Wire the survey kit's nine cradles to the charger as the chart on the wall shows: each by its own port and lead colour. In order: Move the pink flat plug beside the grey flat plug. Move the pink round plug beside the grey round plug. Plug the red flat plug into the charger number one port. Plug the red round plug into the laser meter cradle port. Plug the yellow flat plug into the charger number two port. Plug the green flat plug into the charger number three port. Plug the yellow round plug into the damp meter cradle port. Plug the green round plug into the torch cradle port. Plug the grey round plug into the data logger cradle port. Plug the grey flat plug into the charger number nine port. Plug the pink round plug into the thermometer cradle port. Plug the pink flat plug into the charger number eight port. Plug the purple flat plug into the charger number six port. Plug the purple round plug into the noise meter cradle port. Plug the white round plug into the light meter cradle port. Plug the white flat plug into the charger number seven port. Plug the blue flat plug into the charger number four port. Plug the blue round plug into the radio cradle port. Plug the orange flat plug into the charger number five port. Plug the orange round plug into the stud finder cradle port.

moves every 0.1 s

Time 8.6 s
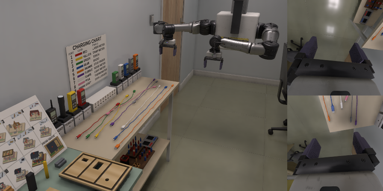C524 R544628726500600500409500542094e533593806 L618639680500600500409500542094e695601653

hold
B501500498
B505500494
B509500488
B514500481
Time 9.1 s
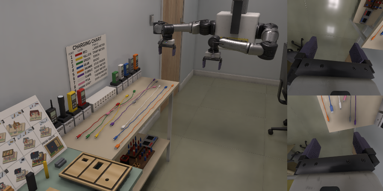C524 R542628727500600500410500544094e533593807 L615639679500600500410500544094e692601651

B519501475
B525501469
B530501463
B534503457
B538505452
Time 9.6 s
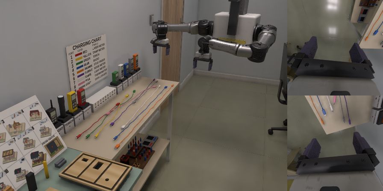C524 R531628732500600500417500555094e533593812 L597639675500600500417500555094e671601638

B543506448
B549509443
B553512439
B556515435
B559520432
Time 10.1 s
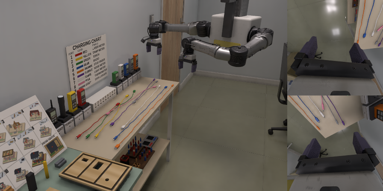C524 R518628739500600500431500573094e536593817 L569639669500600500431500573094e634601617

B562524429
B563528427
B564532425
B563536424
B562541422
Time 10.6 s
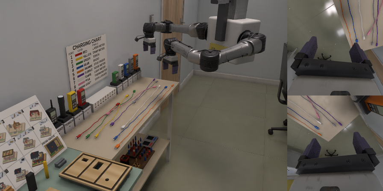C524 R510628744500600500454500589094e549593815 L540639663500600500454500589094e589601596

B560545423
B557548423
B553550424
B548551426
B544552428
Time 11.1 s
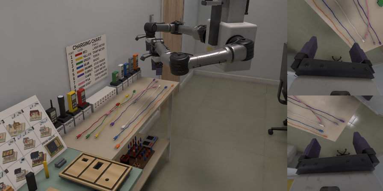C524 R513628745500600500481500598094e570593802 L519639658500600500481500598094e546601581

B539552430
B534552432
B530550436
B525547440
B520543444
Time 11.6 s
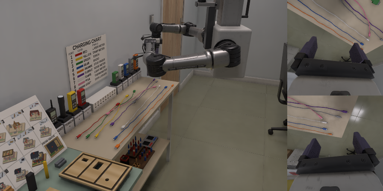C524 R524628741500600500505500600094e592593784 L509639656500600500505500600094e515601575

B517540449
B514536454
B510531459
B508527464
B506522470
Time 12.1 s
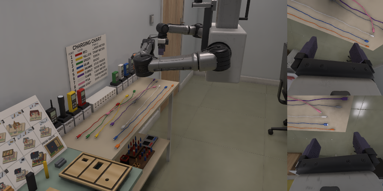C524 R535628738500600500520500598094e610593769 L507639657500600500520500598094e499601576

B503512476
B500503483
B499499489
hold
hold
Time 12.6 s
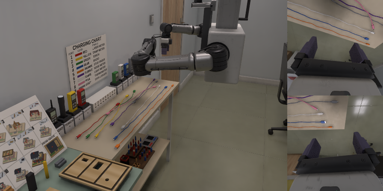C524 R541628741500600500525500597094e618593766 L509639660500600500525500597094e495601580

hold
hold
hold
hold
hold
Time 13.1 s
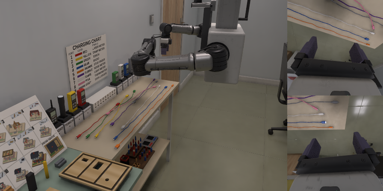C524 R540628740500600500525500597094e617593766 L508639660500600500525500597094e495601579

hold
R500503500e500503500 L500503500e500503500
R500509500e500509500 L500509500e500509500
R500516500e500516500 L500516500e500516500
R500522500e500520500 L500522500e500521500
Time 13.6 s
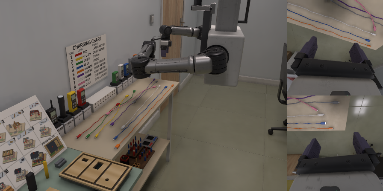C524 R540632740500600500525500597094e617596766 L508643660500600500525500597094e495604579

R500526500e501523500 L500526500e500524500
R500527500e501524500 L500527500e500525500
R500525500e501523500 L500525500e500525500
R500522500e500523500 L500523500e500523500
R500522500e500523500 L500522500e500522500
